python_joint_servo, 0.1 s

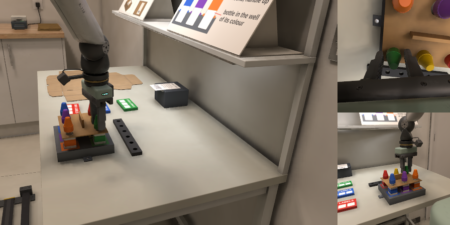R joints 27 28 49 128 -35 38 -146, 419 99 92, 0 0 -100, -22 97 0, 37. Torso joints 526. Base. Camera 292 -695 465, 37 84 -39, 92 -38 5
arm.servo_j([0.472, 0.495, 0.848, 2.226, -0.612, 0.662, -2.550])
arm.gripper.move(0.037)
torso.move(0.526)
base.move(0.000, 0.000, 0.000)

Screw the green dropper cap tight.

arm.servo_j([0.540, 0.538, 0.936, 2.226, -0.691, 0.698, -2.846])
